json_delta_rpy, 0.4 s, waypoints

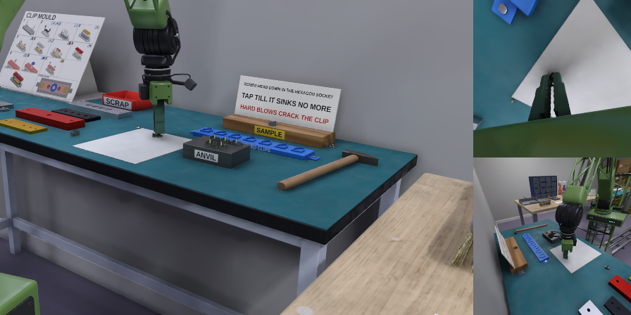R 884 53 8, 1 -2 -100, -81 -59 1, 8. Camera -232 -471 338, 92 26 -30, 29 -96 5

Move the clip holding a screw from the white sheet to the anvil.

{"arm": {"position": {"x": -2.9, "y": 3.5, "z": 3.0}, "rotation": {"roll": 1.4, "pitch": 0.6, "yaw": -10.6}, "grip": 0.26}}
